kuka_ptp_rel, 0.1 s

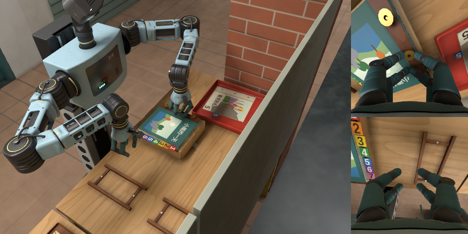R joints 95 66 -88 136 -84 93 -24, 341 -199 150, 0 0 -100, 8 -100 0, 31, tips 19 -24 131, 19 23 131, -19 24 131, -19 -23 131. L joints 90 43 -95 117 -92 86 132, 401 117 91, 0 0 -100, 55 84 0, 15, tips 19 15 130, 19 -16 131, -19 -5 128, -19 7 128. Torso joints 670. Base. Camera 901 -709 1048, -38 59 -71, 86 50 -5

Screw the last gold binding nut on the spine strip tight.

R: GRIP(31.0)
L: PTP_REL {A1 -0.11, A2 0.04, A3 0.06, A4 0.97, A5 -0.44, A6 0.02, A7 -12.14}
L: GRIP(0.2)
